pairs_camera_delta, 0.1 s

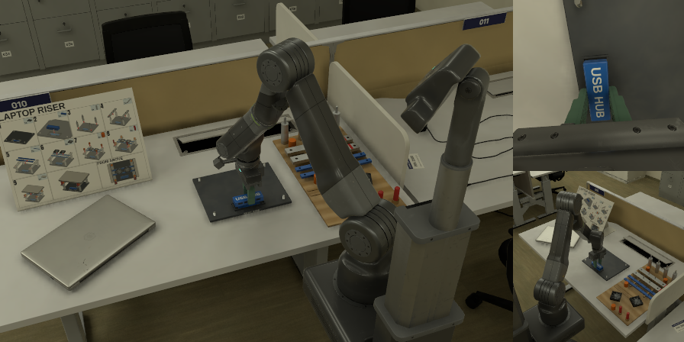R -22 77 1830, 2 79 61, -33 -57 75, 29. Base. Camera 1213, -2 -79 -61

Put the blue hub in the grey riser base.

position x=+0 y=+5 z=+4 grip=-8 | base forward=+0 left=+0 turn_left=+0.0
